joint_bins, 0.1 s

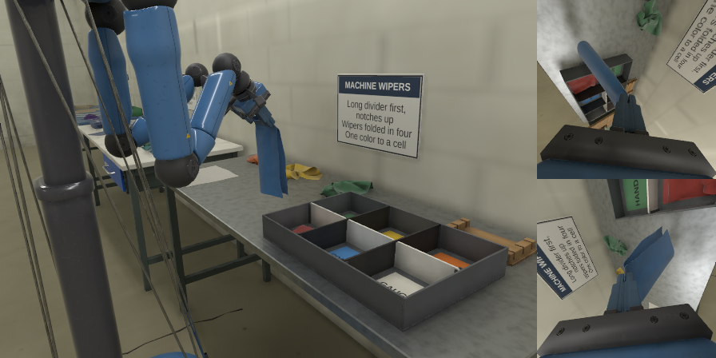R joints -32 -2 139 -12 -95 -67, 453 -32 340, 66 18 -73, -74 1 -67, 3. L joints -6 -8 140 26 -89 -86, 453 79 338, 57 -50 -65, 75 0 66, 2. Torso joints 816. Base. Camera -164 -1040 512, 49 82 -29, 85 -53 -5

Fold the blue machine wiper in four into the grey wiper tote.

129 128 128 129 128 128 3 127 128 128 127 128 128 0 128 124 114 128
